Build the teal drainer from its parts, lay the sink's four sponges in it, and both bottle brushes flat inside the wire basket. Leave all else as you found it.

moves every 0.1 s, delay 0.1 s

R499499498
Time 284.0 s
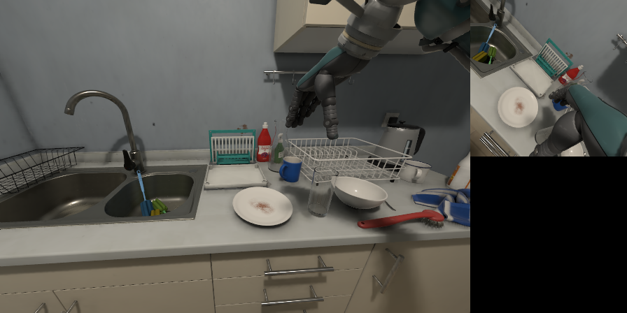C521 R538515331500600499472501596096t515488623i521606624m504606625r487607622l472604602e599521279 E483521

hold
Ri501500500r500489501l500498501
Ri502500500m501500500r500458494l502476507
Ri502500500m502500500r502437467l506446496
Rm502500500r503451448l507440468
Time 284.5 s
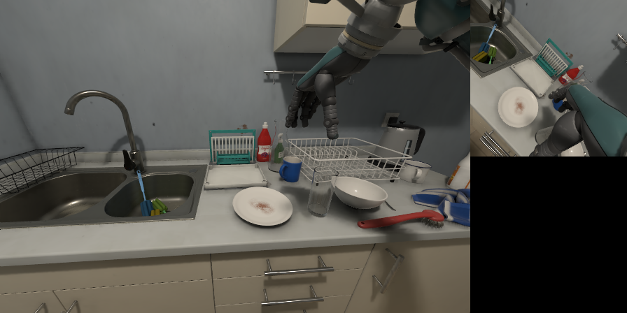C521 R538515331500600499472501596096t515488623i523605624m505606625r487575620l473588608e599521279 E483521

Rl505463455
Rl501490466
Rl500500486
Ri500498501r500500495l500501494
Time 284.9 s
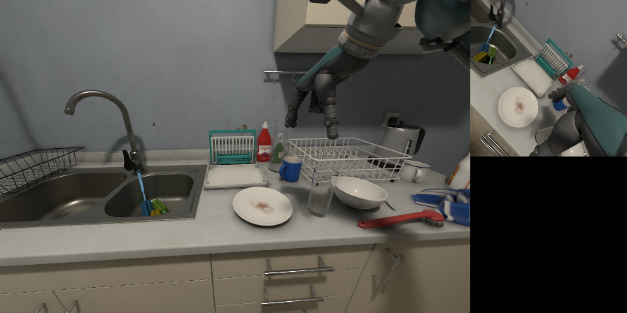C521 R538515331500600499472501596096t515488623i523606624m506606625r490540571l478538564e599521279 E483521

R499498499t500506501i500491501m500494500
R499496499t500511501i500486501m500488500
R499496499t500512501i501488500m500488500
Rt500513500i501490500m500488500
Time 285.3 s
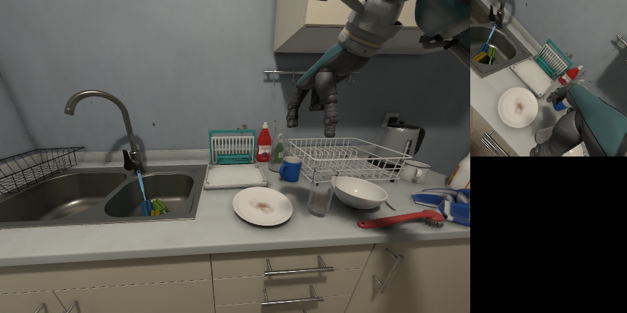C521 R538514331500600499472501596084t515496624i523593626m506597625r490540566l479539560e599520279 E483521

Rt500512500i500489500m500488500
R500499498t500513500i500489500m500488500
Rt500512500i500489500m500488500
Rt500511500i500488500m500488500
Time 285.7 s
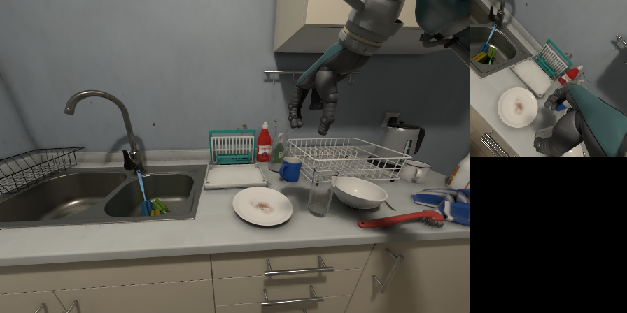C521 R538513331500600499472501596055t515512624i524580626m506582625r490540566l479539560e599520279 E483521

Rt500510500i500487500m500488500
Rt500509500m500488500 B501502500
Rt500510500i500494500m500495500 B506508499
Rt500503500i500497500m500495500 B513517498
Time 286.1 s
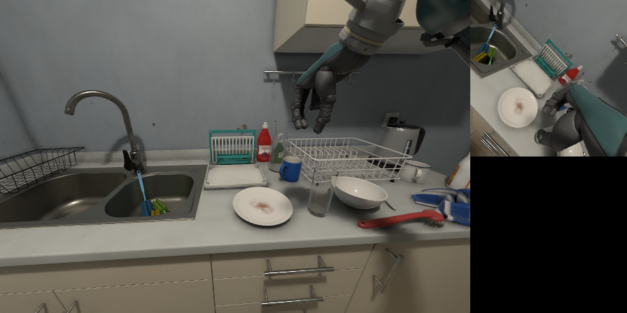C521 R538513331500600499472501596028t515524624i524566626m506567626r490540566l479539560e599520279 E483521

Rt500504500 B520527496
Rt500502499i500497499m500498499 B526535495
Rt501509497i499495498m500496498r500501498l500500498 B532543494
Rt500501500i500499500m500499500r500501500l501500500 B537548494
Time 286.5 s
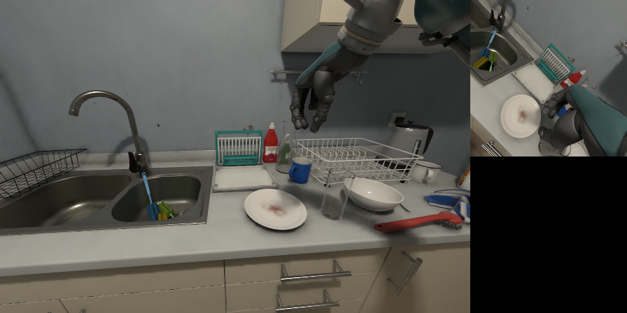C521 R538513331500600499472501596020t515528624i524563625m506564625r490540566l479539560e598520279 E483521

Rt500505500i500498500m500497500r500500499l500500499 B539552493
R499500500t501509498i499496499m500495499r500500497l500501498 B541554493
Rt500498501i500502501m500501501r500500501l500500501 B541555493
Ri500504501m500503501l500500501 B540554493
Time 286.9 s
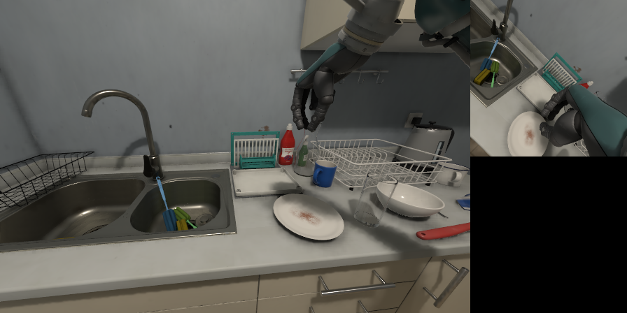C521 R538513331500600499472501596007t516537622i523558624m506559624r490540564l478540558e602520278 E483521

Rr500500502 B538551493
B535546493
B530540495
B524533496
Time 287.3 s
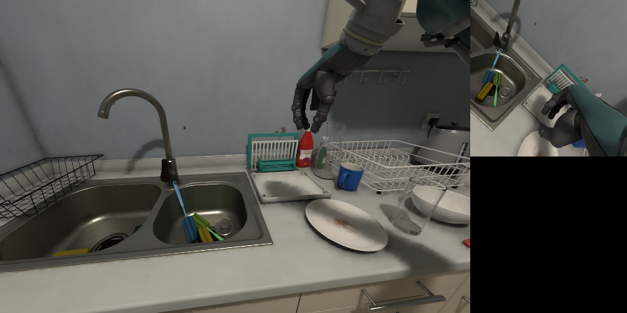C521 R539513331500600499472501596018t515530625i523563626m506563625r490540566l478539559e599520279 E483521

B518524497
B511515497
hold
hold
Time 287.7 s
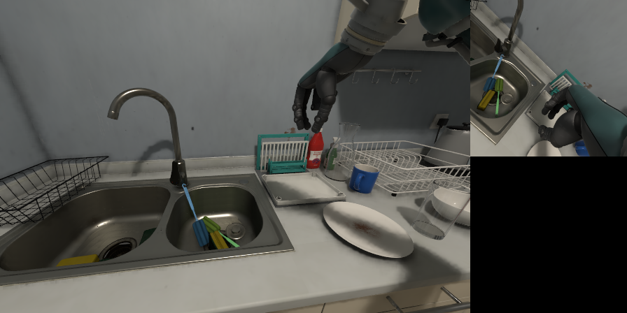C521 R539513331500600499472501596018t515530625i523563626m506563625r490540566l478539559e600520279 E483521

hold
hold
hold
hold
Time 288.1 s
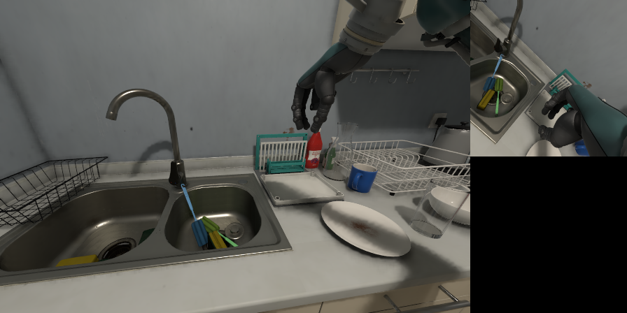C521 R538513331500600499472501596018t515530625i523563626m506563625r490540566l478539559e599520279 E483521

hold
hold
hold
R499496498e501498500
R499490498e501492500
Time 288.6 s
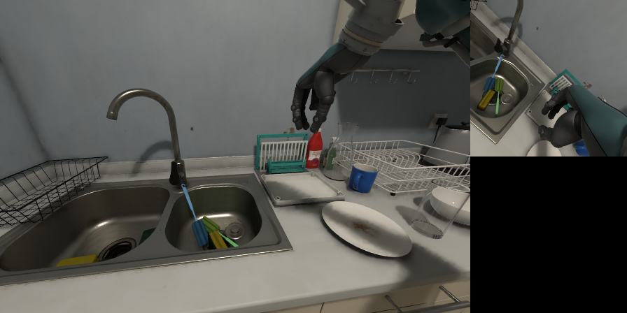C521 R538514331500600499472501596018t515530625i523563626m506563625r490540566l478539559e599520279 E483521

R499483499e501485500
R499477499e500480500
R499473499e499477500
R499473498e499477500
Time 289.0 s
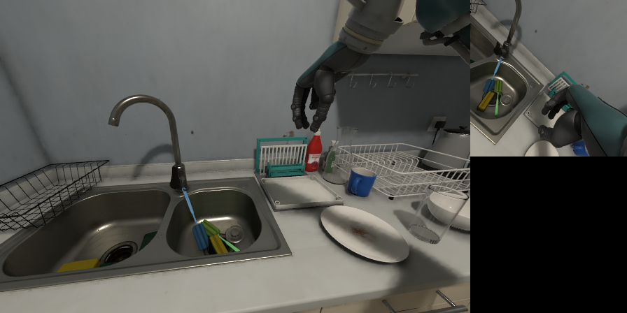C521 R538513331500600499472501596018t515530625i523563626m506563625r490540566l478539559e598520279 E483521

R499476498e500479500
R499480498e502482500
R499480499e502482500
R499479499e501481500
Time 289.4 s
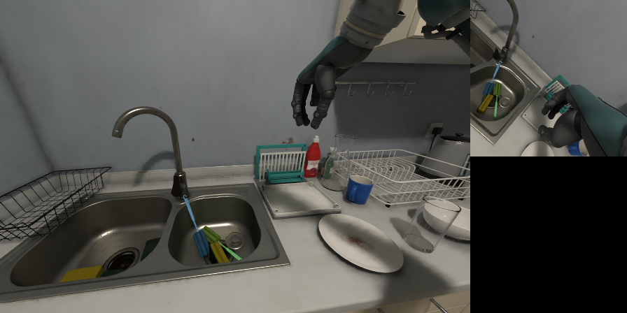C521 R538512331500600499472501596018t515530625i523563626m506563625r490540566l478539559e598519279 E483521

R499480498e501481500
R499479498e502481500
R500477498e501480500
R499479499e502481500
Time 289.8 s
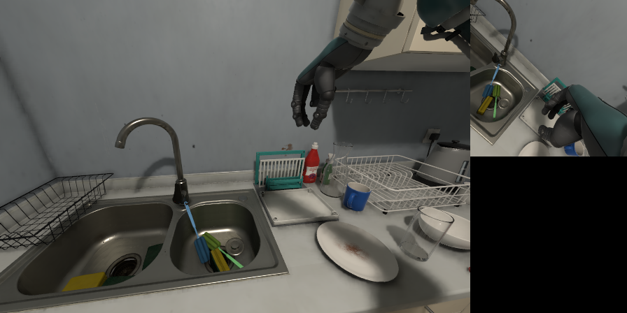C521 R538512331500600499472501596018t515530625i523563626m506563625r490540566l478539559e598518279 E483521

R499479498e502480500
R499477499e501479500
R499478498e501480500
R499481498e502482500
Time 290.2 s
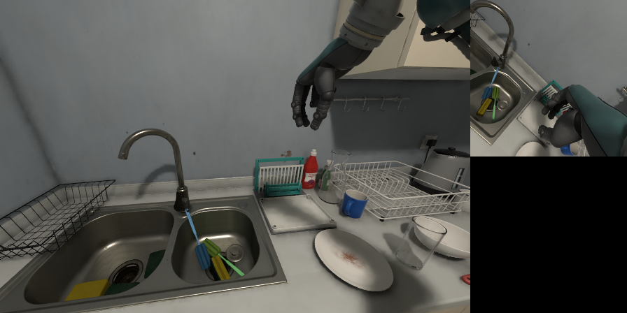C521 R538512331500600499472501596018t515530625i523563626m506563625r490540566l478539559e598519279 E483521

R499485498e504484500
R499490499e504490500
hold
hold
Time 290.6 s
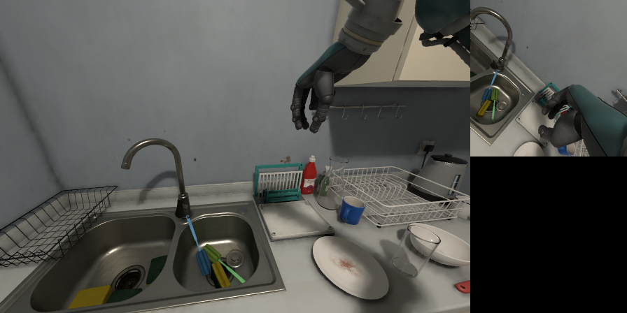C521 R538514331500600499472501596018t515530625i523563626m506563625r490540566l478539559e598520279 E483521

hold
R499499498
hold
E498507
E490529
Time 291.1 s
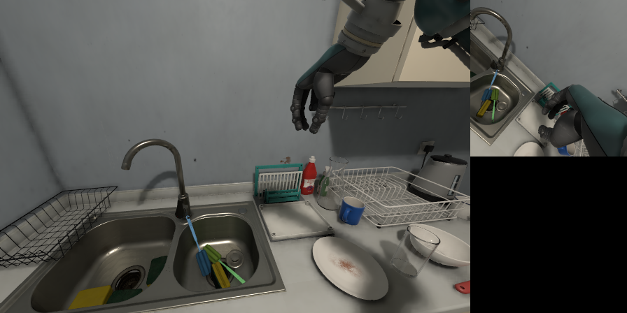C521 R538514331500600499472501596018t515530625i523563626m506563625r490540566l478539559e599520279 E483521

E480559
E472581
E472583
E479561
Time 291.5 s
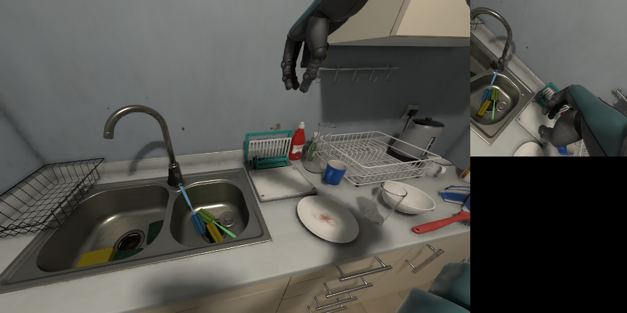C535 R530509335500600499464501593018t515530625i523563626m506563625r490540566l478539559e594515288 E478535

hold
hold
hold
hold
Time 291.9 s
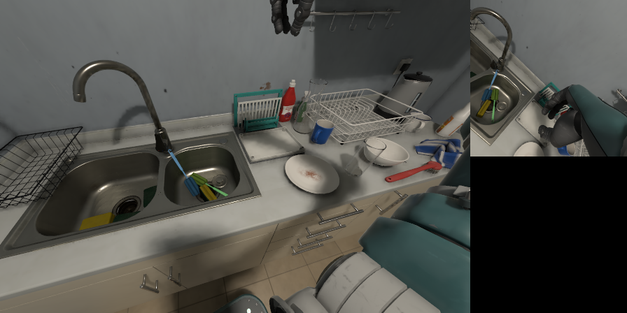C544 R524505339500600499459501591018t515530625i523563626m506563625r490540566l478539559e591512295 E475544

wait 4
R496501497499499502500
R491503496497499505500
R486504494494499508500
R482505492492498511500
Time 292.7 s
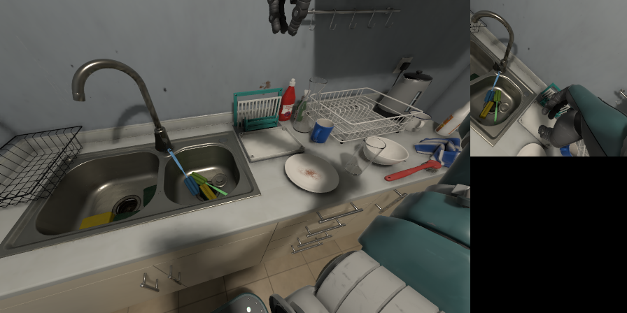C544 R522506338497600497458501591018t515530625i523563626m506563625r490540566l478539559e591512296 E475544

R478506489490498515500
R474506487487498518500
R472503484483498520500e505512503
R470500480479498522500e505512503
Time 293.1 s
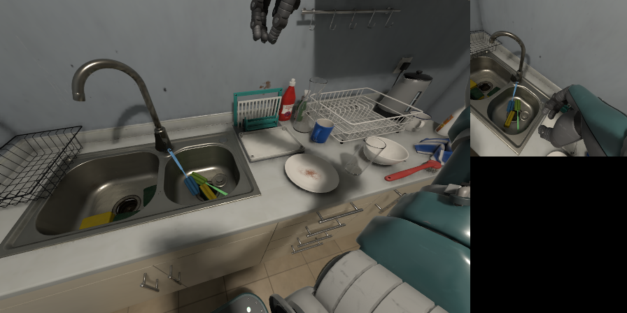C544 R513508334477596483455505589018t515530625i523563626m506563625r490540566l478539559e592516298 E475544

R470496477475499525500e506515504
R471491475470501526500
R474484475465502527500
R478477477461502527500
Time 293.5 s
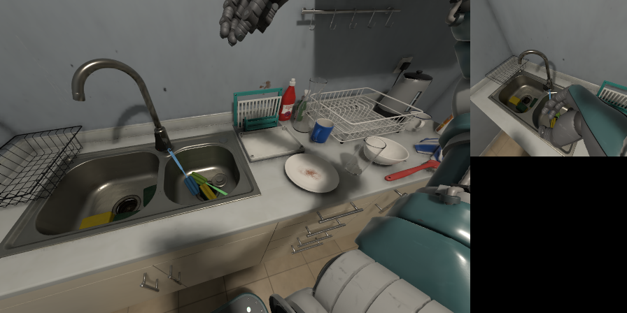C544 R499506325448571453450519585018t515530625i523563626m506563625r490540566l478539559e594521299 E475544

R483471481456502527500
R490465487451502526500
R497461495446502525500
R504459506441502524500
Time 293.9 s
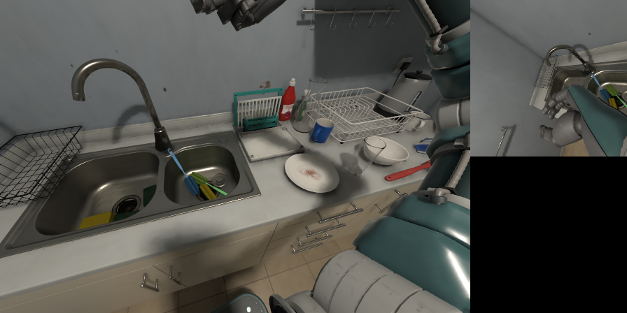C544 R491492316429509430440545566018t515530625i523563626m506563625r490540566l478539559e596529301 E475544

R511461518438500522500
R517466531435499521500
R521475544432497520500
R524486558429496519500
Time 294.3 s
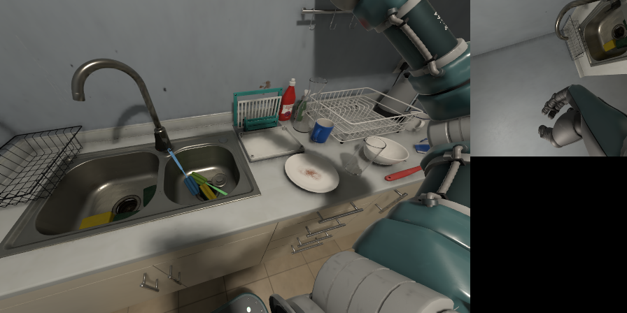C544 R495473325438433458422560518018t515530625i523563626m506563625r490540566l478539559e600537300 E475544

R525500572426495520500
R526518584422496521500
R524538592422497521500
R523554593425499521500
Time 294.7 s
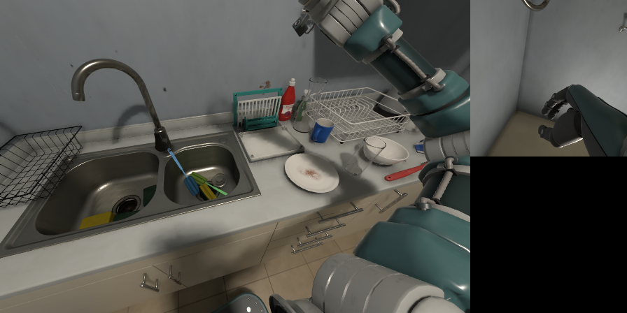C544 R507472357463418543409521464018t515530625i523563626m506563625r490540566l478539559e603544298 E475544

R521566588429502522500
R520575579434506522500e493507510
R518581568439509521500e491506512
R520580557444512521500
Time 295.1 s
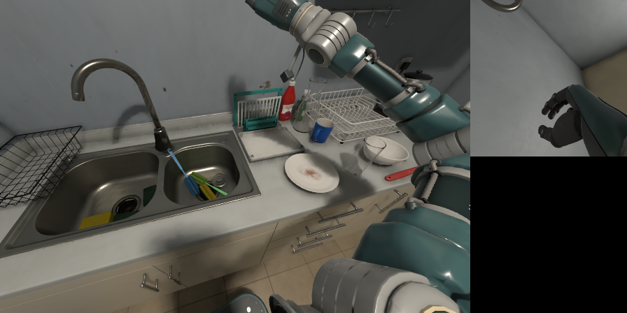C544 R517501396482487597413456478018t515530625i523563626m506563625r490540566l478539559e601547301 E475544

R518580545449514520500
R518578534454516518500
R516573525459517517500
R515567517463518515500
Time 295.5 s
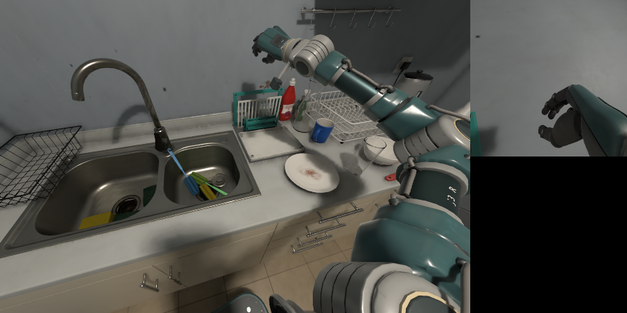C544 R526537416493554584432436536018t515530625i523563626m506563625r490540566l478539559e597549306 E475544

R513559510468517513500
R511551504473516511500
R510543500477514509500
R508536498481512507500
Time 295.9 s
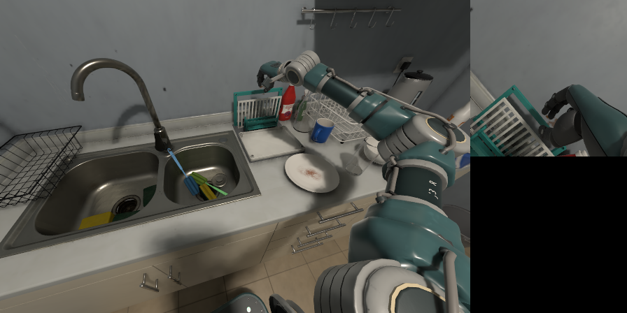C544 R533564420494586551458452577018t515530625i523563626m506563625r490540566l478539559e593551310 E475544

R506527497486510505500
R504519497490508504500
R502510498494505502500
R500504498
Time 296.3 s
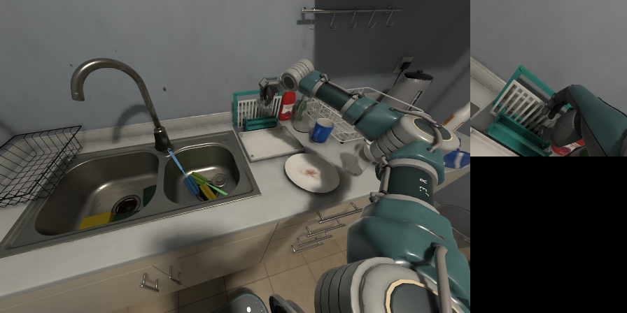C544 R535577418492594532475467591018t515530625i523563626m506563625r490540566l478539559e591552312 E475544

hold
hold
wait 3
R499498498
R499497497
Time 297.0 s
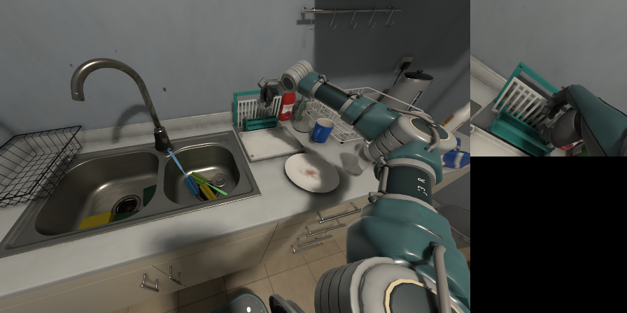C544 R536579418492595530476469592018t515530625i523563626m506563625r490540566l478539559e590552312 E475544

hold
hold
hold
R501517503
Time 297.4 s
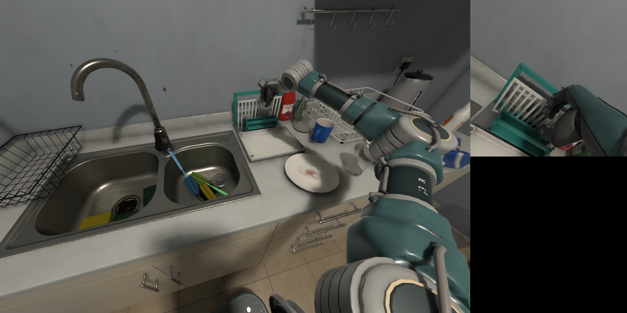C544 R535578418492595530476469592018t515530625i523563626m506563625r490540566l478539559e590552312 E475544

R502535508
R503546510
R502542509
R501533504
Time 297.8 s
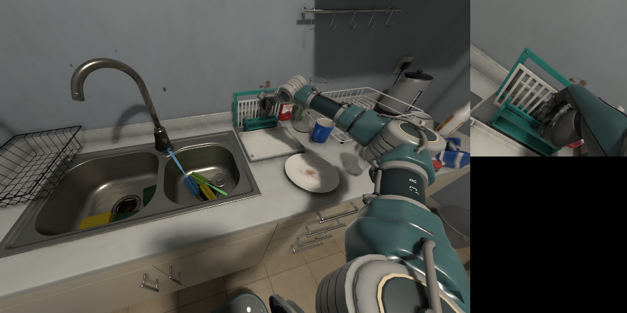C544 R537592421492595530476469592018t515530625i523563626m506563625r490540566l478539559e589556313 E475544

R500523500
R499516498
R499513498t500504500i500497500m500497500
R499509499t500506500i500495500m500495500
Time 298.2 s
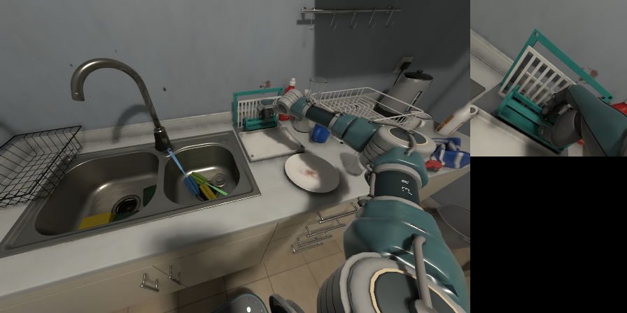C544 R537602422492595530476469592018t515530625i523563626m506563625r490540566l478539559e589559314 E475544

R499506499t500506500i500494500m500495500
Rt500506500i500494500m500495500
Rt500505500i500494500m500495500
Ri500494500m500495500
